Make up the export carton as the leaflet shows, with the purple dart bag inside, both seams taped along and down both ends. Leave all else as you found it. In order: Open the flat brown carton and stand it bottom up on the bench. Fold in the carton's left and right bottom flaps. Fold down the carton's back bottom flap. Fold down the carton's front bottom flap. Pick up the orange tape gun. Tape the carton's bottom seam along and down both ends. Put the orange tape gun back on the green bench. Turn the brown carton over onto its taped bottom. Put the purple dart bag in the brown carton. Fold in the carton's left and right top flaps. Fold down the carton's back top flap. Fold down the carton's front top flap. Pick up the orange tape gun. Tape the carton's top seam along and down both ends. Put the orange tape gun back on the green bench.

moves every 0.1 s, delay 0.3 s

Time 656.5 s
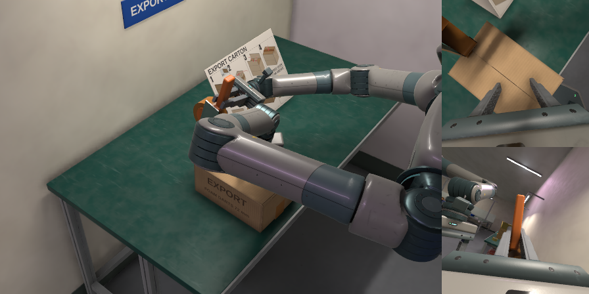C540 R500715560443470423429470564022e621722602 L529769541498597526600500508080e499668453

R505499495502499502500
hold
hold
hold
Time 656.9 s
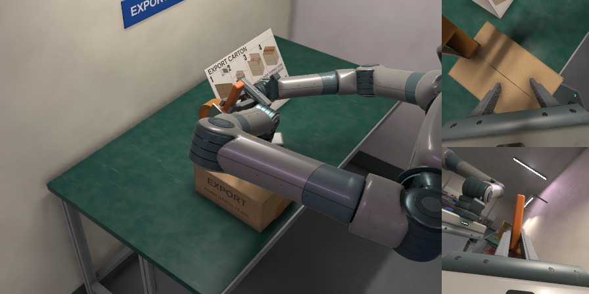C540 R505716556445471422431463562022e626723603 L529769541498597526600500508080e499668453

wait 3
R500499498
hold
hold
R486499511497500497500
R476499519495500495500
R487501509498501498500
R508504491502501503500
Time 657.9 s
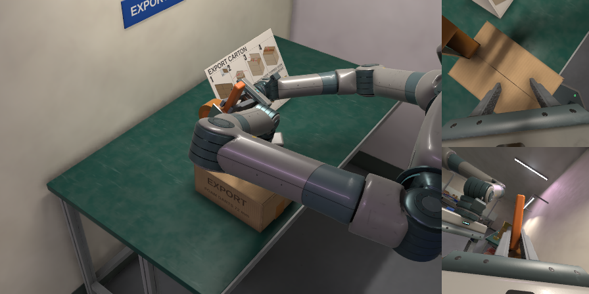C540 R505716555446471421431463561022e626723603 L529769541498597526600500508080e499668453

R518505484504501504500
R516504487
R508503493
hold
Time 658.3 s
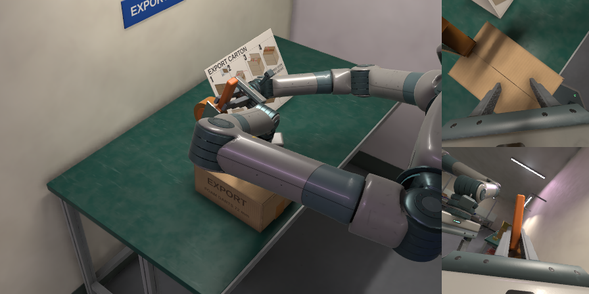C540 R501716558445471422430465562022e622723602 L529769541498597526600500508080e499668453

hold
hold
R506502494 L492496494503514499500
R510502490e508501502 L483489490506526498500
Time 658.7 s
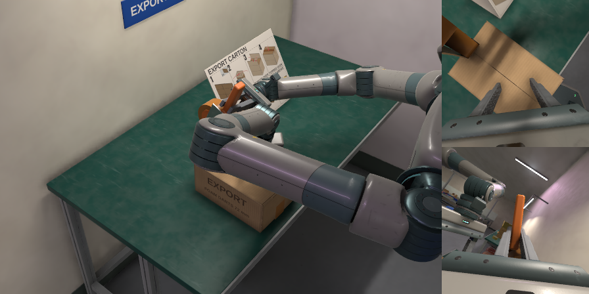C540 R505716556445471421431461562022e625724602 L529769541498597526600500508080e499668453

R514502487e513501503 L474487489511535497500
R515502484e514502503 L470487490515537495500
R517502484e514503502 L471491492517537494500e481541443
R517503485e514504502 L471494493518536493500e487562446
R517503485e513503501 L472498493518534494500e493572454
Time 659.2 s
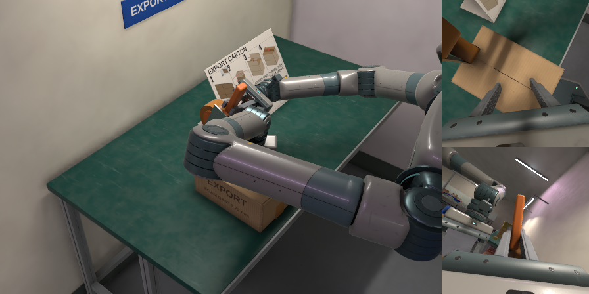C540 R507716554446471421431461562022e628724603 L525767540505595530599498488080e495669446

R517503485 L474502492516531494500e499566466
R517503485 L480508493513523496500
R518503484 L488514495508515497500
R523504480501500501500 L495514497
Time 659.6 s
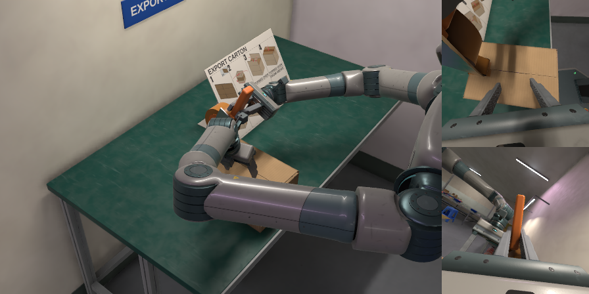C540 R511716550445471421432461562022e632724604 L516765538526588540587497451080e490684429

R530507474503500504500 L498509499502503500500
R536509469506500506500e525506500 L500507499
R539510466507499507500e526506500
R540511465507499508500e527505500
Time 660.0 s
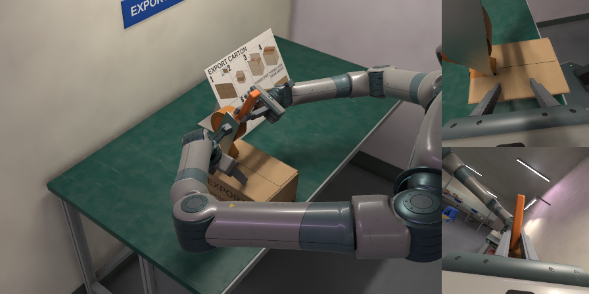C540 R516717545446471421432460562022e637725604 L511768536538582543575500434080e491696424

R540511465507499508500
R541512464506499507500
R540512464506500506500
R541512464506500506500
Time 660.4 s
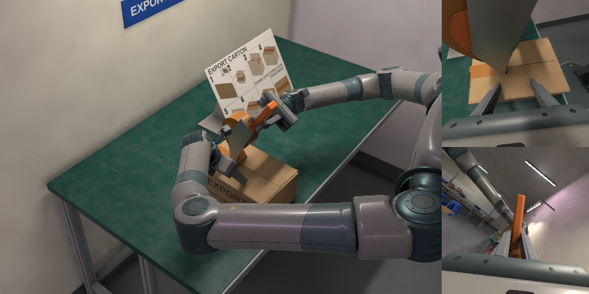C540 R527718536448473419436450558022e645727604 L511768536538581544575500434080e491697423

R540512464505500505500
R541512465505499505500e529513492
R541511464504499504500e530518488
R541511465504499504500e532522484
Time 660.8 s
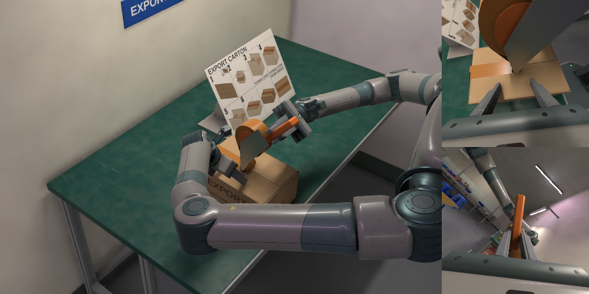C540 R539721525451475417442438553022e653729604 L511768536538581544575500434080e491698423

R540511465504500504500e532521483
R540511465503500503500e532520482
R540510464503500503500e532520481
R540510464503500502500e533520479
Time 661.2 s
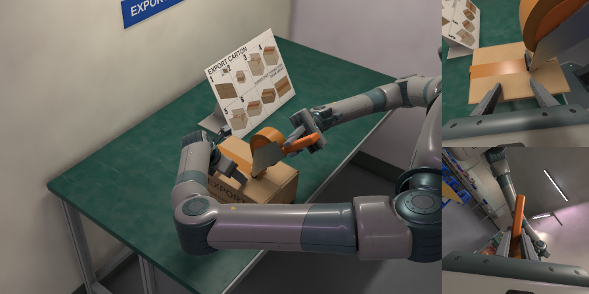C540 R551724514453477415447430548022e662733601 L511768536538581544575500434080e491698423

R540510465502500502500
R535506469501499501500
R527502476
R520503482
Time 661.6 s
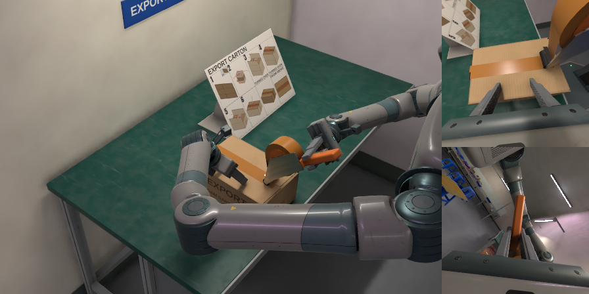C540 R562727504454480414452424544022e671739595 L511768536538581544575500434080e491698423

R515508486e514509488
R510512490500500500500e512512486
R505515494
R498512500
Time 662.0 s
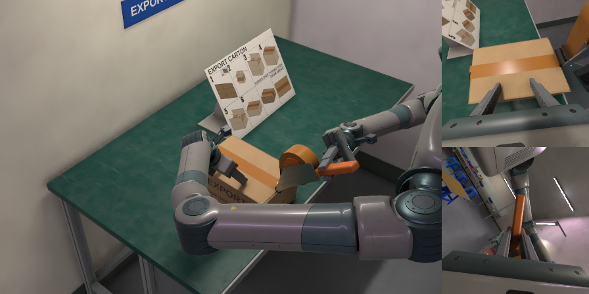C540 R571729496455480413453423543022e678741592 L511768536538581544575500434080e491698423

R492507506
R491501508
hold
hold
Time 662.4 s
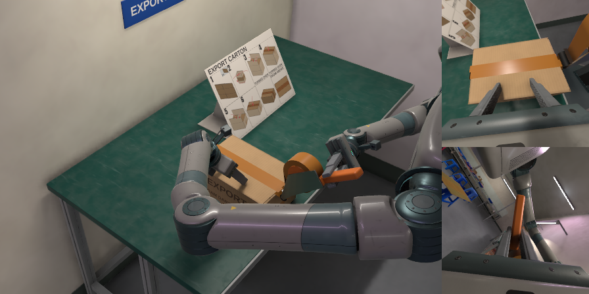C540 R574733494454480413452424543022e681745588 L511768536538581544575500434080e491698423

hold
hold
R498501501
R497503502
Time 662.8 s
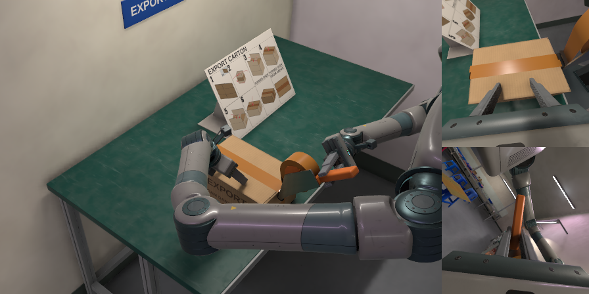C540 R572734496455480413451425544022e680745588 L511768536538581544575500434080e491698423

R497511502
R498519501
R498525501
R498526502e505517482
R493515505500501500500
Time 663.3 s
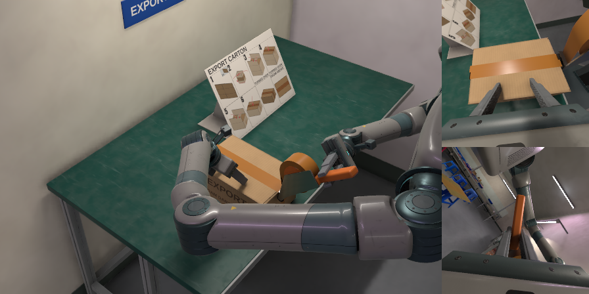C540 R571735496455479413450425544022e680746587 L511768536538581544575500434080e491698424

R487501510496501496500
R480489517492501491500
R476483520490501488500
R480485517492501491500
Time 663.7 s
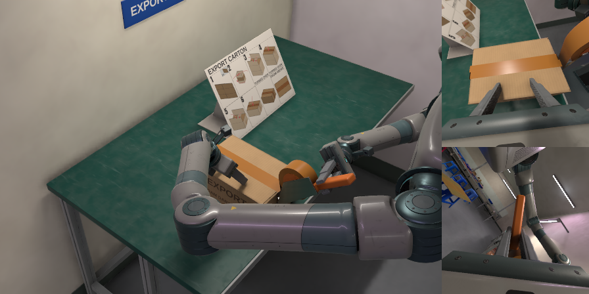C540 R571742496455479413450426545022e681750583 L511768536538581544575500434080e491698424

hold
hold
hold
hold
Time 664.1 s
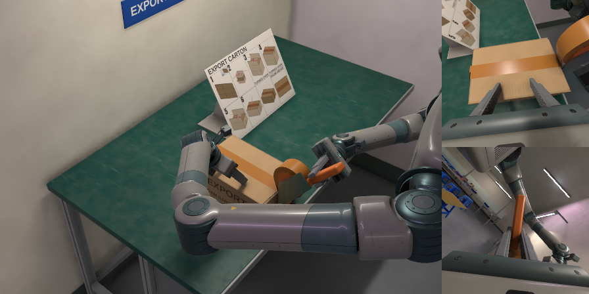C540 R566739501452476416440439552022e679750584 L511768536538581544575500434080e491698424

hold
R507488493503501503500
R515474485502501502500
R514455487500501500500
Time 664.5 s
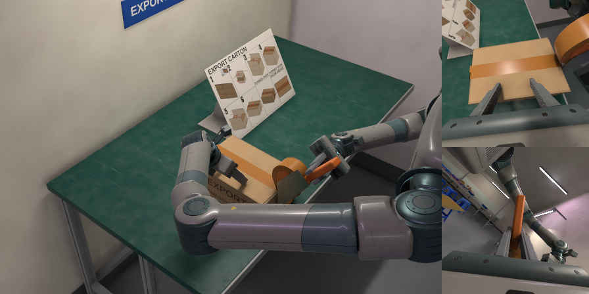C540 R564738502451474417439442554022e678750584 L511768536538581544575500434080e491698424

R507442495497500497500e496476523 L500506499
R499439511496500495500e492469529 L499503498
R495442526497500494500 L498499497
R496454543498501493500 L496495495
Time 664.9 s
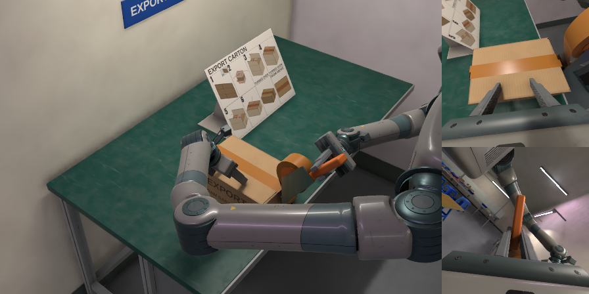C540 R567730499450475417440441554022e680748585 L511768536538581544575500434080e491698423

R500464556499502493500 L495491494
R503472564500502492500 L496487494
R505475568501502492500e527444522 L498485494
R505478570502503492500e525442520 L498485494
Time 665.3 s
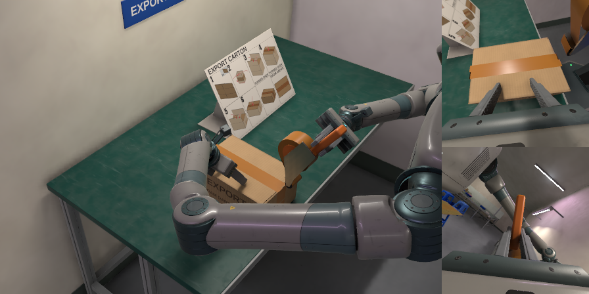C540 R566713508448477418435448556022e679737595 L510768536538582543575500434080e491697423

R505482571502503491500e523441517 L497487494
R506490570504503490500e522440514 L496487493
R508500569505504488500e521436512 L495487493
R511514567508505485500e520435509 L496487493
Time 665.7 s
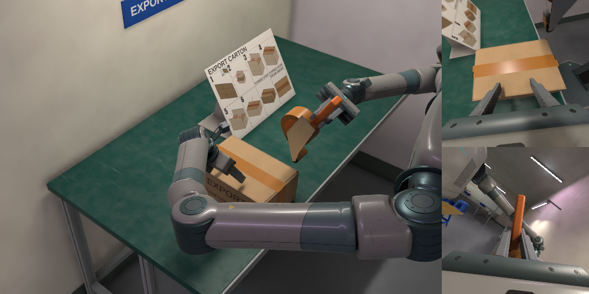C540 R568706529444483419432454557022e687719602 L509763534538582543575500434080e490695421

R514527566510506482500 L496487493
R516536565511507480500 L496487493
R518541565512507479500 L496488493
R519544564513508478500 L496488493
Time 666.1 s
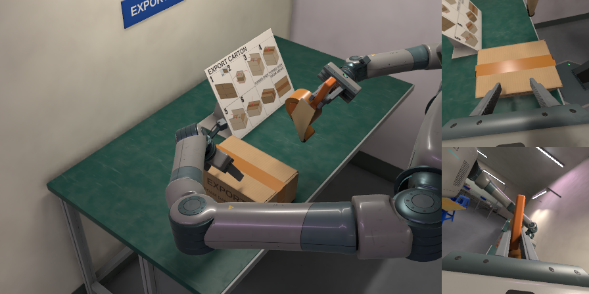C540 R570707550439495421428461558022e695699606 L508760533538582543575500434080e490693420

R520545565514507478500 L495488492
R521545565514508478500 L495488492
R522546566514508478500 L495488492
R522546566514508477500 L495488493
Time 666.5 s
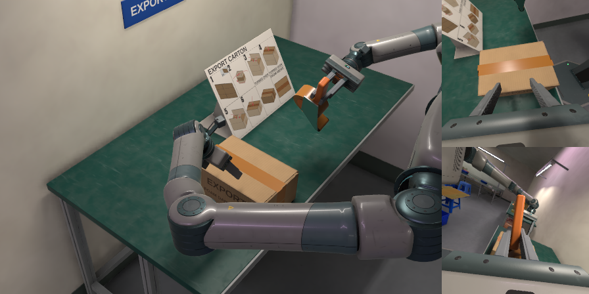C540 R575719571435518427425471560022e698680607 L506756531538582543575500434080e489691418

R523546566514508477500 L495488492
R523546567514509477500 L495489492
R523545567515509478500 L494489491
R524546566515509478500 L494489491e499493496
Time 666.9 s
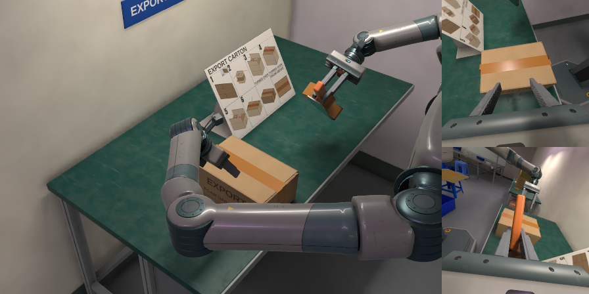C540 R581733591436543436424481562022e699672607 L505753529538582543575500434080e489689416

R524547565514509479500 L494489491e499492496
R524550564514509479500 L495489492
R523553562513509480500 L495489492
R521555559513508481500 L494489491
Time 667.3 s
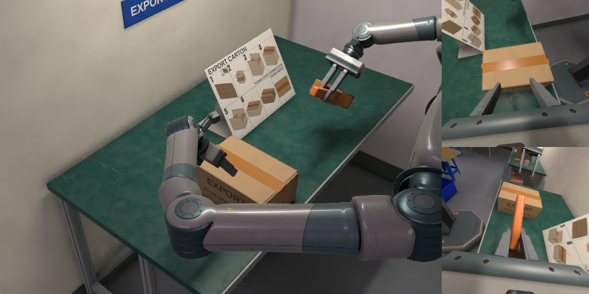C540 R587747611444565448426489567022e698678607 L503750527538582543575500434080e488688414

R520557556513508481500 L494489491
R520558553513508482500 L494489490
R520557551513507482500 L494489491
R519555546511506484500 L494489491
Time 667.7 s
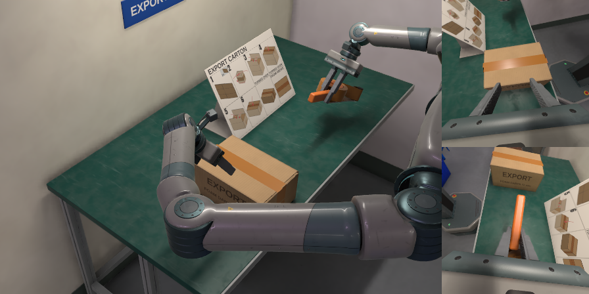C540 R594763630455581462431495572022e695693607 L501747525538582543575500434080e488685412

R516551539510505486500 L494490491
R513547529508504489500 L496492493
R510542520507503491500
R507538511
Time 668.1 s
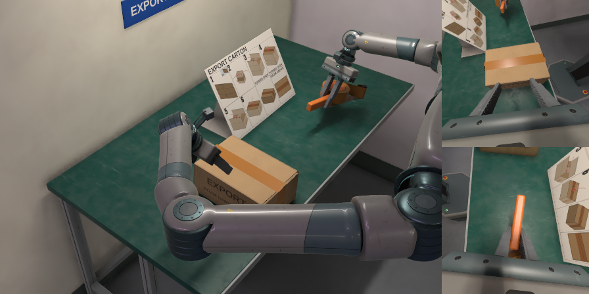C540 R600780646467591474436498576022e687704608 L499744523538582543575500434080e488684409

R504533505
R503523502
R502512500
hold
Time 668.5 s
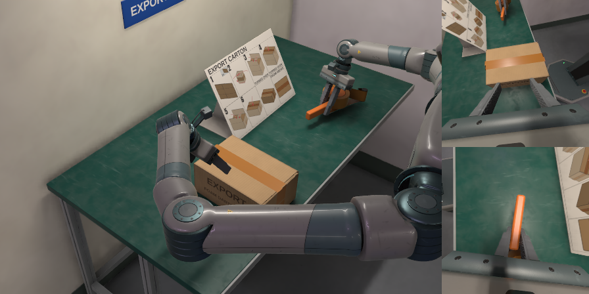C540 R602793652474594480438499578022e681712607 L498742521538582543575500434080e488683408

hold
hold
hold
R501500499500500499539
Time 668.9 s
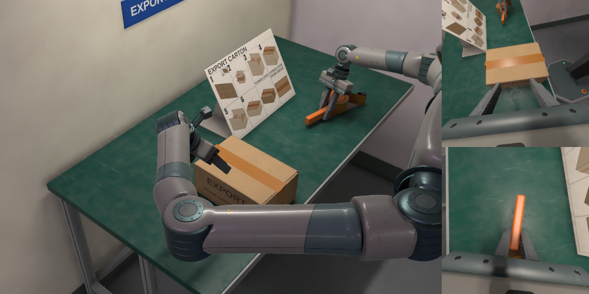C540 R602798653474595481438499578022e679715607 L498742521538582543575500434080e488683408

R500498499
R501481499
R500461498
R501442499
R500433498
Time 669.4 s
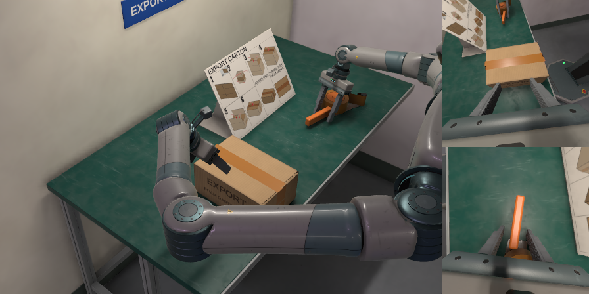C540 R602798653475595480438500578061e679715607 L498742521538582543575500434080e488683408

R501430498
R501430498
R501430499
R501433499
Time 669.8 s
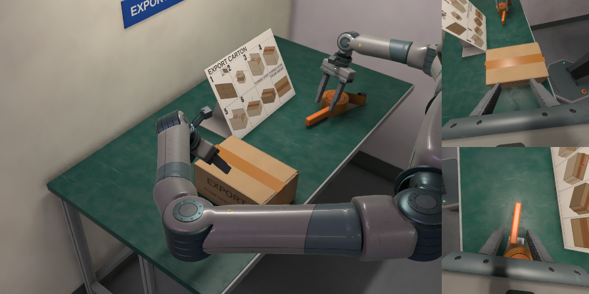C540 R602782653475595481438500579061e682708608 L498742521538582543575500434080e488683408

R501450498
R501470498
hold
hold
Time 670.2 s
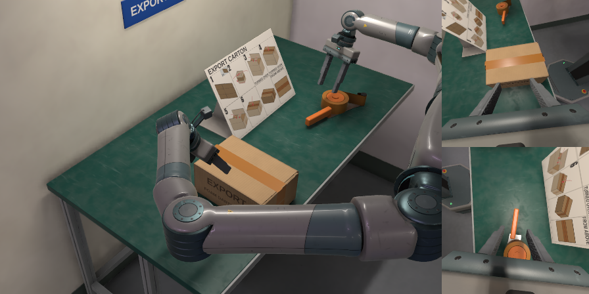C540 R602761653475595481438500579061e684699610 L498742521538582543575500434080e488683408

hold
hold
hold
hold
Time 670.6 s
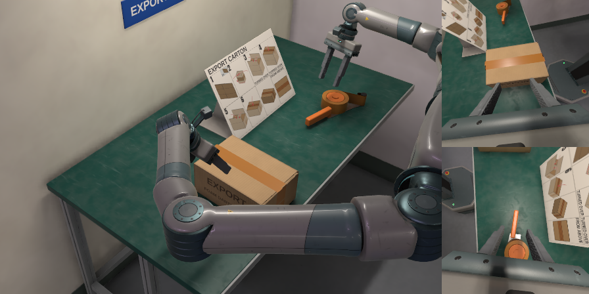C540 R603756653475595481438500578061e685696611 L498742521538582543575500434080e488683408

hold
hold
hold
hold
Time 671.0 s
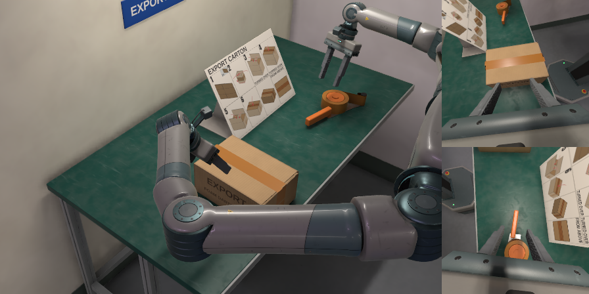C540 R603756653475595481438500578061e685696611 L498742521538582543575500434080e488683408

hold
hold
hold
hold
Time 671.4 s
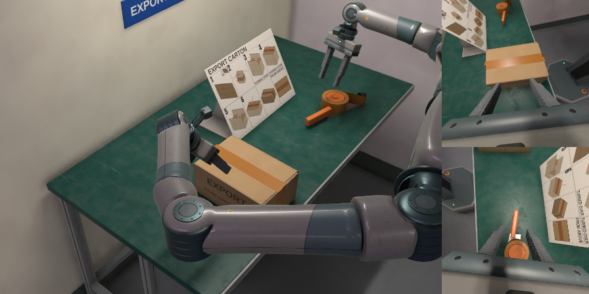C540 R603756653475595481438500578061e685696611 L498742521538582543575500434080e488683408

done
